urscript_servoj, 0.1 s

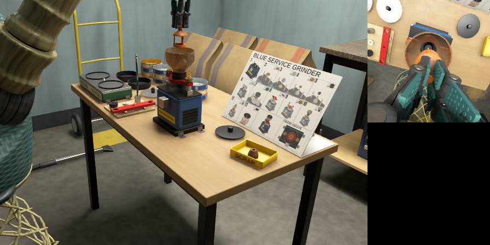R joints 150 17 35 92 -31 -73 44, 741 -95 401, -1 0 -100, -16 -99 0, 8. Torso joints 558. Base. Camera -152 -1059 611, 63 66 -41, 73 -68 2
servoj([2.6131, 0.2897, 0.6064, 1.5982, -0.5335, -1.2814, 0.7745])
rq_move(237)
set_torso([0.558])
set_base([0.000, 0.000, 0.0000])

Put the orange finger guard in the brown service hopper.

servoj([2.6063, 0.2895, 0.6050, 1.6051, -0.5419, -1.2638, 0.7798])
rq_move(240)
set_base([0.000, 0.000, 0.0004])
